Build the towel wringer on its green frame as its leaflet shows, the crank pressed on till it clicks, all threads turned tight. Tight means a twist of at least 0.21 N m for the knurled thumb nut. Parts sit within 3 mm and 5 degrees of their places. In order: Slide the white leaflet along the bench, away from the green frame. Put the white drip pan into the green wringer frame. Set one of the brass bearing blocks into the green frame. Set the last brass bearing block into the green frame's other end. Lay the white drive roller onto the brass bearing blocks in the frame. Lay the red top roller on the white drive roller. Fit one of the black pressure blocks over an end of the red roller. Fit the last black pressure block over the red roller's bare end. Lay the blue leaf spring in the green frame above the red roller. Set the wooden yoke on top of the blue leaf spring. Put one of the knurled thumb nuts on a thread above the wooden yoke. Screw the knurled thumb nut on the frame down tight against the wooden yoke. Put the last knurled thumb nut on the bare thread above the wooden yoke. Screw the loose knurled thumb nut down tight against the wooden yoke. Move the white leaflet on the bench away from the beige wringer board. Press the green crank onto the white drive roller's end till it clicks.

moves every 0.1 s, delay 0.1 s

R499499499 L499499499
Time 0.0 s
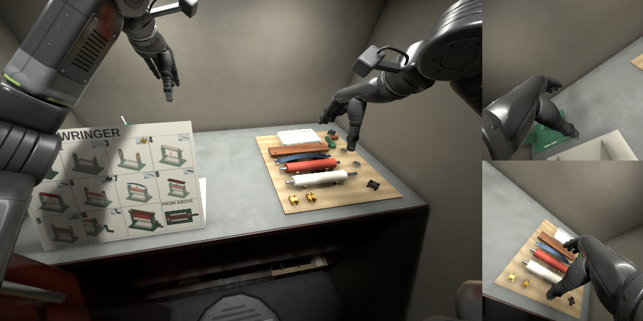C542 R560553335500600500485500599096t515488623i521606624m504606625r487607622l472604602e625544281 L454539368500600500515500401096t515512623i521394624m504394625r487393622l472396602e414537297 E491539

E510500
E534501
L499499498 E568501
E601502
E621502
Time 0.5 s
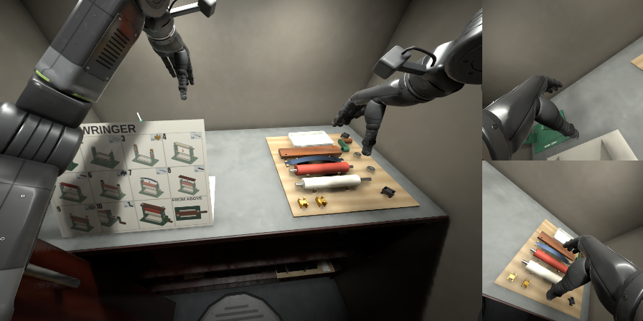C543 R576553325500600500501500600096t515488623i521606624m504606625r487607622l472604602e631544261 L476539373500600500499500400096t515512623i521394624m504394625r487393622l472396602e425537310 E500540

E625502
E611501
E581501
hold
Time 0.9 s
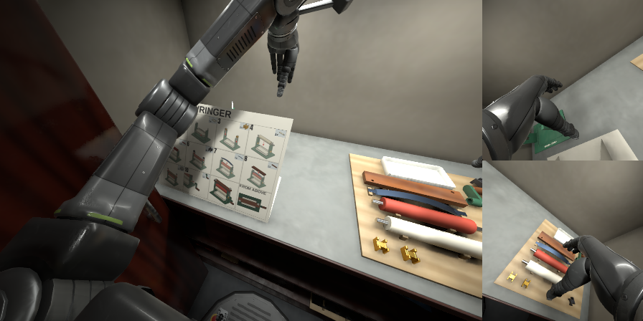C543 R612553278499600500548500588096t515488623i521606624m504606625r487607622l472604602e630544195 L546539368500600500452500412096t515512623i521394624m504394625r487393622l472396602e472537335 E528540

hold
hold
hold
hold
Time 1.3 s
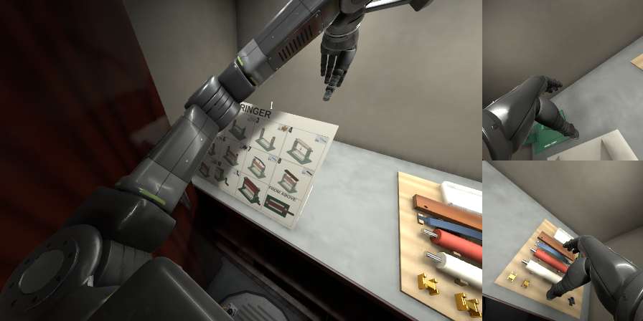C542 R616553265499600500557500582096t515488623i521606624m504606625r487607622l472604602e626544181 L561539362500600500443500418096t515512623i521394624m504394625r487393622l472396602e484537338 E534540

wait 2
L509505492
L521512485
L532519477e519502492
R499499499 L537521474e519495490
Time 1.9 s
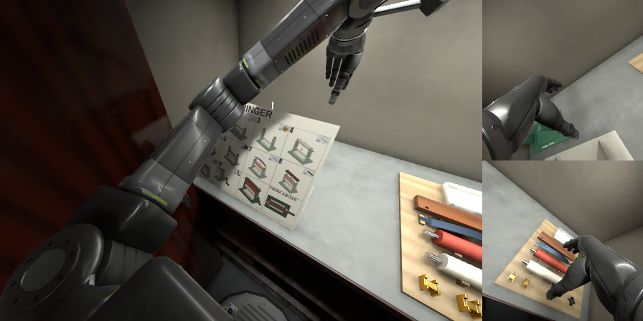C542 R616553265500600500557500582096t515488623i521606624m504606625r487607622l472604602e626544181 L567542358500600500443500418096t515512623i521394624m504394625r487393622l472396602e489538336 E534540

L539523472e521492488
L538523471e525499486
L538524472e528506484
L539524472
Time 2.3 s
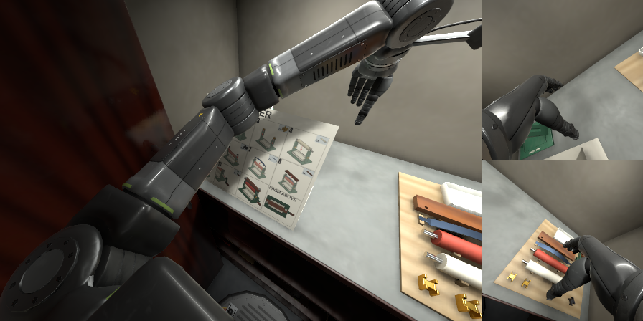C542 R616553265499600500557500582096t515488623i521606624m504606625r487607622l472604602e626544181 L583552347499600500443499418096t515512623i521394624m504394625r487393622l472396602e498537331 E534540

L539523473
L537521473e530499476
L529518478e520491480
L520512484e513491485
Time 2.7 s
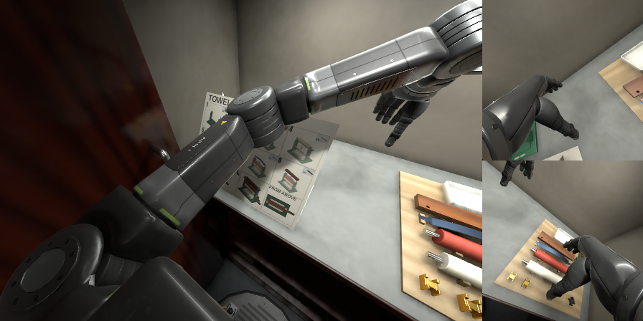C542 R616553265499600500557500582096t515488623i521606624m504606625r487607622l472604602e625544181 L598562336499600500443499418096t515512623i521394624m504394625r487393622l472396602e509537322 E534540

L509507492e509497491
Le503499496
hold
hold
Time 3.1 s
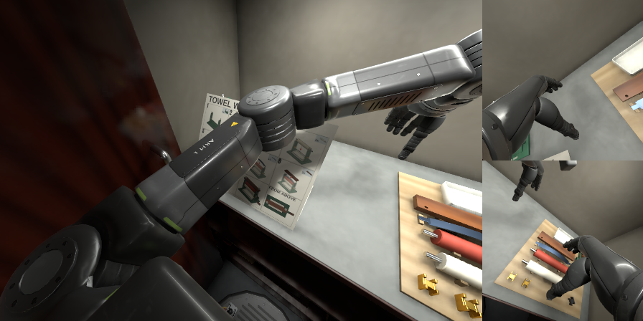C542 R616553265500600500557500582096t515488623i521606624m504606625r487607622l472604602e625544181 L602564333500600500443500418096t515512623i521394624m504394625r487393622l472396602e511537320 E534540

hold
hold
hold
L498498499
hold
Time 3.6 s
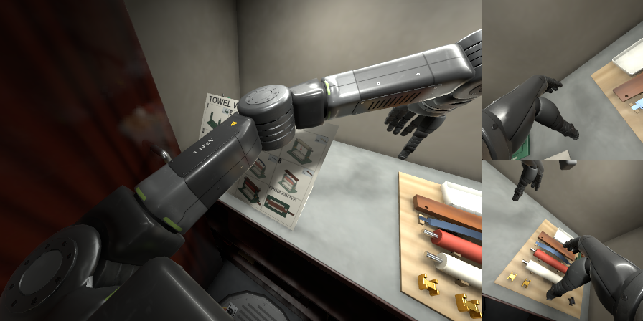C542 R616553265499600500557500582096t515488623i521606624m504606625r487607622l472604602e625544181 L602564333500600500443500418096t515512623i521394624m504394625r487393622l472396602e511536320 E534540

hold
L498498500
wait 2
R498496500 L498497500
R498491499e501497502 L498491499e502502497
R498483499e501492503 L498482499e504499494
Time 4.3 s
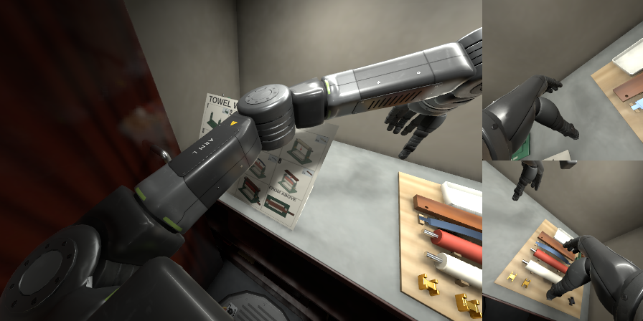C542 R616552265499600500557500582096t515488623i521606624m504606625r487607622l472604602e626544182 L602563333500600500443500418096t515512623i521394624m504394625r487393622l472396602e511537320 E534540

R498475499e501489506 L498475498e506495491
R498480499e501491505 L498480499e505495492
R498486499e501494503 L498486499e503496494
R499490500500500499500e500494500 L498490500e502496495
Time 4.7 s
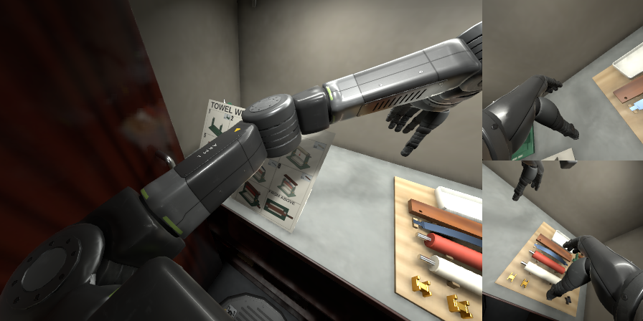C542 R617550266499600500557500582096t515488623i521606624m504606625r487607622l472604602e627545186 L603560335500600500443500418096t515512623i521394624m504394625r487393622l472396602e514540319 E534540

R499483500e499488501 L498484500e502490493
R498477500e499482501 L498478499e503485492
R498477500e499482501 L498477500e503483492
R498482500500500500500e499485500 L498483500e503487493
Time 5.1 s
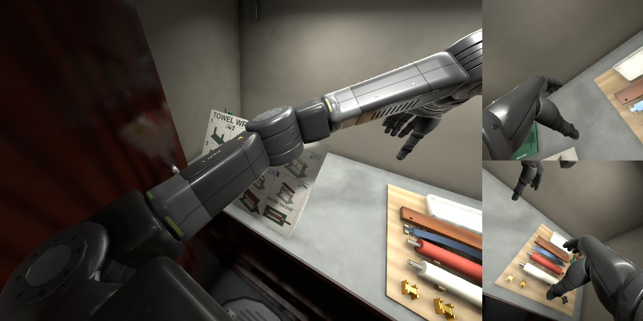C541 R619551269500600500557500582096t515488623i521606624m504606625r487607622l472604602e628547189 L604562337500600500443500418096t515512623i521394624m504394625r487393622l472396602e516543319 E534540

R499481500e499484500 L499481501e503486493
R499480500e499483500 L500480500e503486493
R498482500e499485500 L499482499e504487495
R498481500e500484501 L498481500e503487494
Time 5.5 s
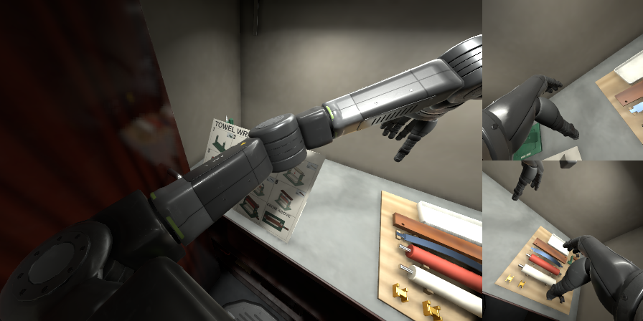C540 R620552270500600500557500582096t515488623i521606624m504606625r487607622l472604602e629549191 L606563338500600500443499418096t515512623i521394624m504394625r487393622l472396602e518546318 E534540

R498478500500500500500e500482502 L498478500e504486494
R498479500e500482500 L498481500e505488494
R498485501e500486499 L499486499e505493493
Re500495499 L498494500e505500495
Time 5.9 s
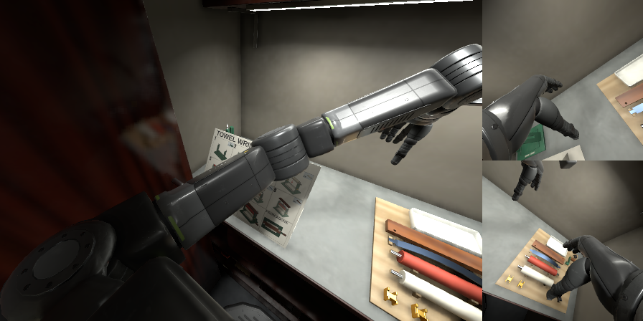C540 R620554271500600500557500582096t515488623i521606624m504606625r487607622l472604602e629552192 L606565339500600500443500418096t515512623i521394624m504394625r487393622l472396602e520551317 E534540

hold
R499498499
R498497499
hold
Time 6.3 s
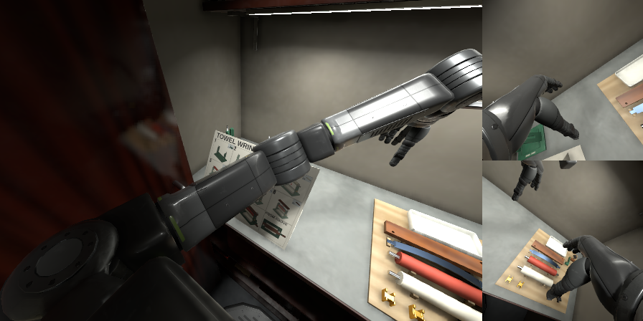C540 R620555271500600500557500582096t515488623i521606624m504606625r487607622l472604602e629552192 L606565339500600500443500418096t515512623i521394624m504394625r487393622l472396602e521552316 E534540

hold
R492497501501497501500
R481494504502492503500
R469491507504487505500
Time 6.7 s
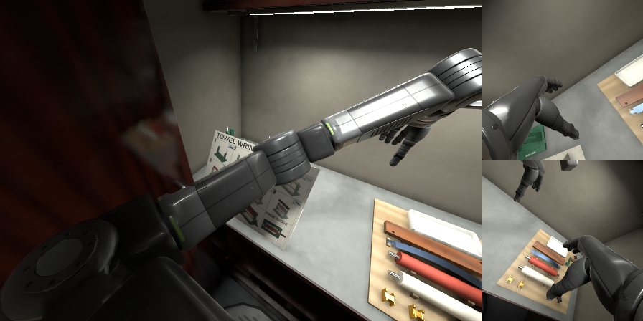C540 R617554272498600501554500584096t515488623i521606624m504606625r487607622l472604602e629552193 L606565339500600500443500418096t515512623i521394624m504394625r487393622l472396602e521552316 E534540

R462490509505483506500
R459489509505482506500
R458489510505481506500
R457489510506481507500
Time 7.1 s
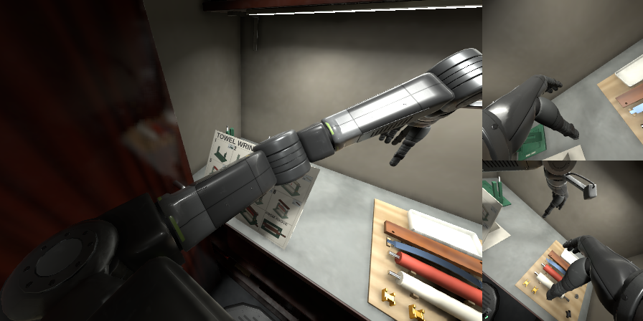C540 R602550276489599507532497595096t515488623i521606624m504606625r487607622l472604602e629552197 L606565339500600500443500418096t515512623i521394624m504394625r487393622l472396602e521552316 E534540

R458490509506481507500
R459490507505481507500
R460489504505482507500
R460489501505482508500
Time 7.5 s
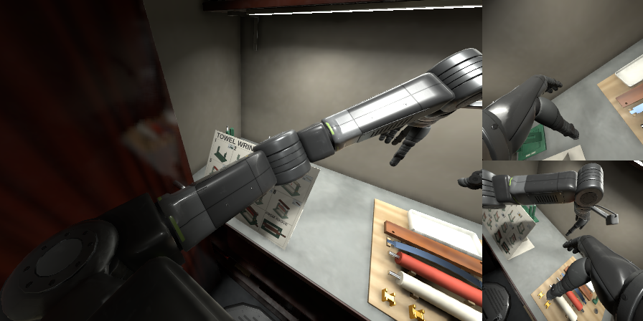C540 R586547279478597509507492599096t515488623i521606624m504606625r487607622l472604602e630554204 L606565339500600500443500418096t515512623i521394624m504394625r487393622l472396602e521552316 E534540

R461489497506482509500
R462489495505482509500
R461489494505482509500
R462490494505482509500
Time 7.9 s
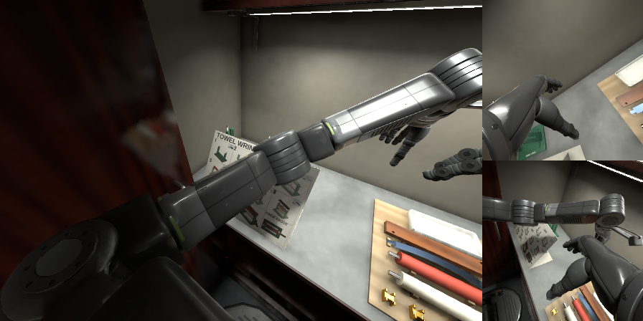C540 R571542278464593509484484597096t515488623i521606624m504606625r487607622l472604602e629556209 L606565339500600500443500418096t515512623i521394624m504394625r487393622l472396602e521552316 E534540

R464490494505482510500
R466489492505483510500
R468490489505483511500
R471490487505484512500
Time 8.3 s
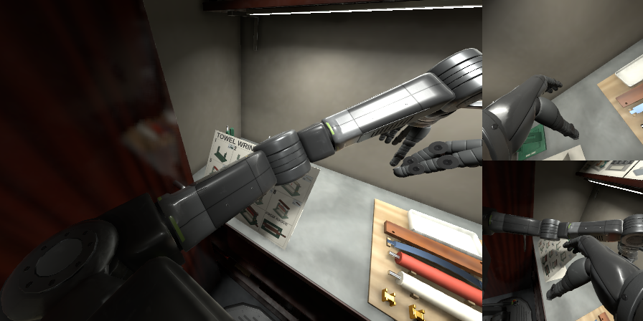C540 R557538275451587506465474590096t515488623i521606624m504606625r487607622l472604602e628561215 L606565339500600500443500418096t515512623i521394624m504394625r487393622l472396602e521552316 E534540

R472491486505484512500e497517507
R474490486505484513500
R476491486505484513500
R479492487504485514500
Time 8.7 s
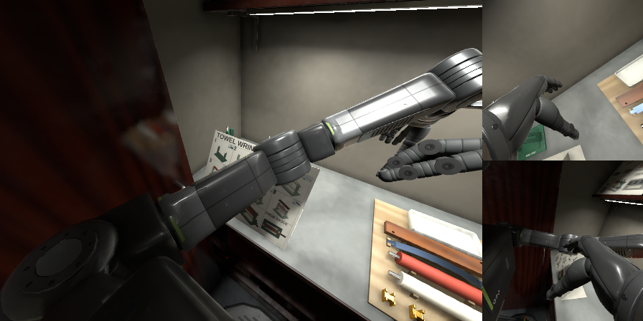C540 R547535269436577499452460578096t515488623i521606624m504606625r487607622l472604602e627568219 L606565339500600500443500418096t515512623i521394624m504394625r487393622l472396602e521552316 E534540

R482493487504487515500
R486494488504488516500
R488495488504489517500
R491497490503490518500e482541508
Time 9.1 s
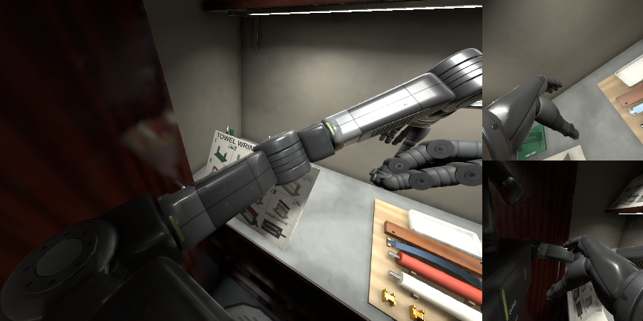C540 R541532264422562491450445567096t515488623i521606624m504606625r487607622l472604602e623580222 L606565339500600500443500418096t515512623i521394624m504394625r487393622l472396602e521552316 E534540

R495500492503491518500e475549511
R498504496502494519500e468555509
R500508499501496520500e460559507
R502513502499499520500e453560501
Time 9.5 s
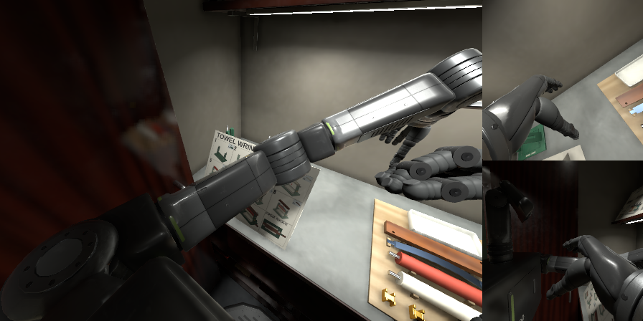C540 R540532262409539486461431560096t515488623i521606624m504606625r487607622l472604602e611600226 L606565339500600500443500418096t515512623i521394624m504394625r487393622l472396602e521552316 E534540

R504517505497502520500e452555490
R504523508495505519500e455549476
R504528510493507517500e451545471
R503534512491508515500e448540467 L499499499
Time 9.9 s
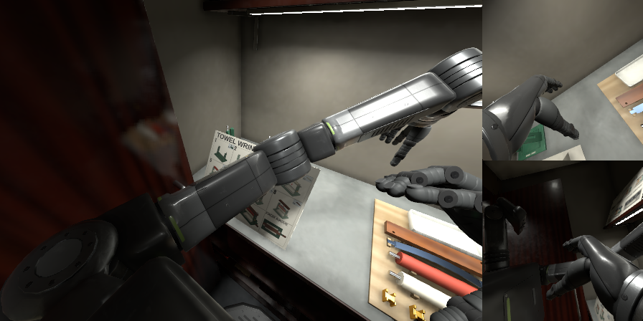C540 R542540265401513490483427566096t515488623i521606624m504606625r487607622l472604602e592621218 L606565339500600500443500418096t515512623i521394624m504394625r487393622l472396602e521552316 E534540

R502536513489509514500e451532462
R501540512488510512500
R499543510486511510500
R497544508485510507500
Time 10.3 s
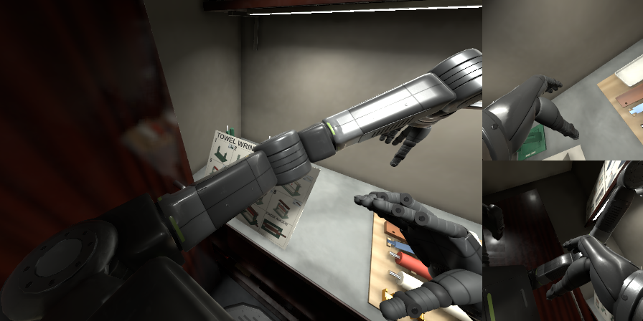C540 R543555270400495503506438578096t515488623i521606624m504606625r487607622l472604602e573632201 L607565339500600500443500418096t515512623i521394624m504394625r487393622l472396602e521552316 E534540

R495545506484510506500
R493546504483509505500
R491547501482508505500
R488546497481507504500
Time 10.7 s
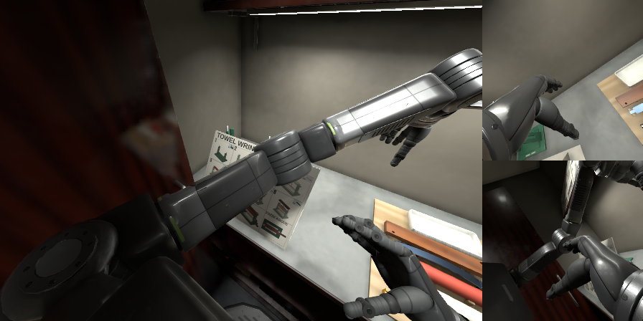C540 R541574273402489517521458589096t515488623i521606624m504606625r487607622l472604602e560633182 L607565339500600500443500418096t515512623i521394624m504394625r487393622l472396602e521552316 E534540

R487545494481506502500
R486545492480505501500
R486545492481505502500
R487540493483505502500
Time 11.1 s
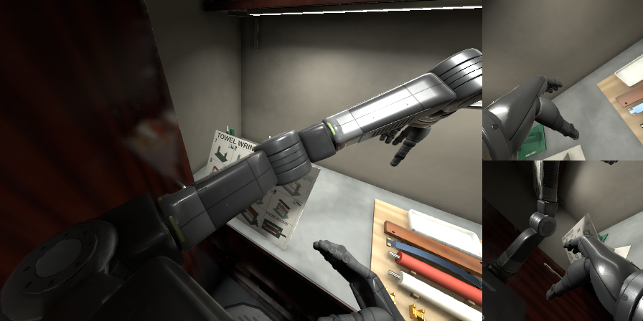C540 R537592271404491528529484594096t515488623i521606624m504606625r487607622l472604602e551627165 L607565339500600500443500418096t515512623i521394624m504394625r487393622l472396602e521552316 E534540

R490531495487504501500
R494519497491502500500
R497508499
hold
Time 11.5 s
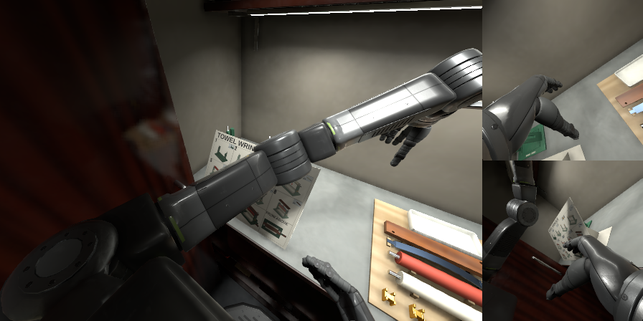C540 R534602269406493533533497594096t515488623i521606624m504606625r487607622l472604602e548623159 L607565339500600500443500418096t515512623i521394624m504394625r487393622l472396602e522552316 E534540

hold
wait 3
R498498501
hold
hold
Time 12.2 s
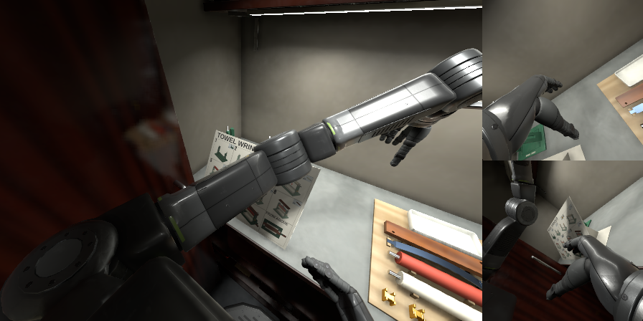C540 R534601269406494532533497594096t515488623i521606624m504606625r487607622l472604602e548624159 L607565339500600500443500418096t515512623i521394624m504394625r487393622l472396602e522552316 E534540

hold
hold
Re490502504
Re479505509
Re475505511
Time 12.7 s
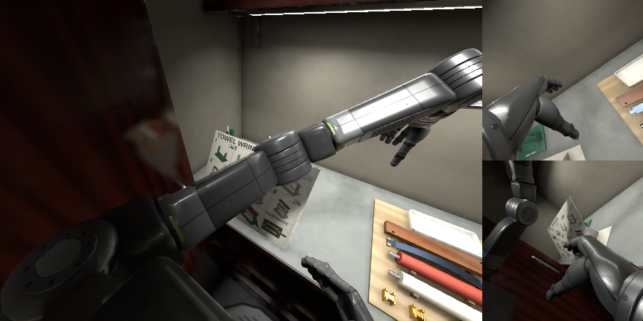C540 R534601269406493532533497594096t515488623i521606624m504606625r487607622l472604602e544624160 L607565339500600500443500418096t515512623i521394624m504394625r487393622l472396602e521552316 E534540

hold
hold
hold
hold
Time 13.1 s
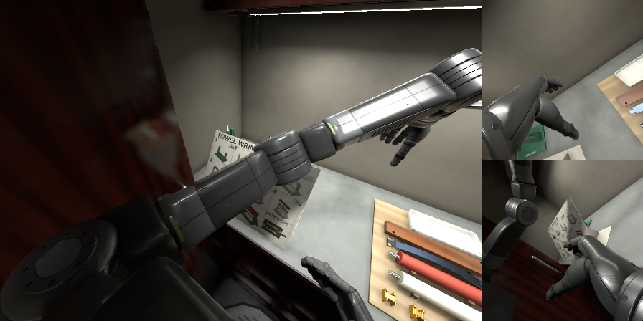C540 R534601269406494532533497594096t515488623i521606624m504606625r487607622l472604602e540625162 L607565339500600500443500418096t515512623i521394624m504394625r487393622l472396602e522552316 E534540

Lm500502500
Li498500500m500519499r500511501l500502501
Li496500500m500544485r500542494l502524507
Li495500500m502555462r502564467l506554496
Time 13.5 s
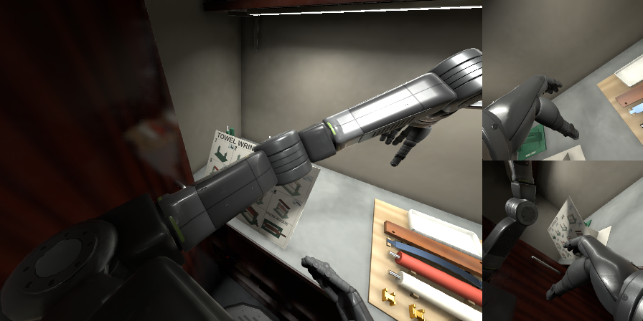C540 R534601269406494532533497594096t515488623i521606624m504606625r487607622l472604602e540625162 L607565339500600500443500418092t515512623i519394624m504416623r487409622l472402605e522552316 E534540

Lm502542456r503551448l507561468
Li498500500m502518469r502524456l504538454
Lr501504479l502512463
Lm500501494l500500483
